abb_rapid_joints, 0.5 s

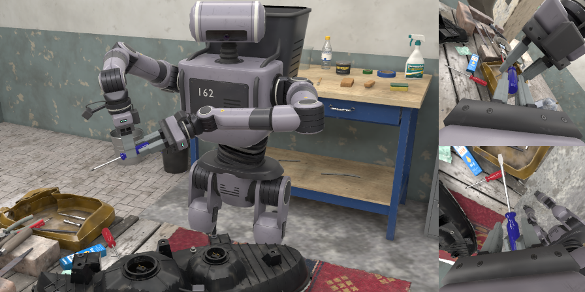R joints 118 4 -123 49 -42 88 81, 543 -78 1130, -9 10 -99, -71 -70 0, 40. L joints 94 27 -97 110 24 -38 -74, 518 -54 1134, 66 -69 -31, -51 -71 49, 19. Torso joints 430. Camera 1561 735 1655, -82 -43 -37, -45 89 -2
T_ROB_R: MoveAbsJ [117.5,4.1,-123.4,49.3,-41.6,88.2,80.9], vmax, fine, tool0;
T_ROB_R: g_MoveTo 40.2;
T_ROB_L: MoveAbsJ [94.0,27.3,-96.5,110.0,24.4,-37.6,-74.1], vmax, fine, tool0;
T_ROB_L: g_MoveTo 18.8;
Set_torso [429.9];

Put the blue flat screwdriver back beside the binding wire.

T_ROB_R: MoveAbsJ [117.4,4.0,-123.4,49.3,-41.6,88.1,80.9], vmax, fine, tool0;
T_ROB_R: g_MoveTo 0.2;
T_ROB_L: MoveAbsJ [94.3,27.3,-96.7,109.9,24.8,-37.1,-74.4], vmax, fine, tool0;
T_ROB_L: g_MoveTo 39.7;
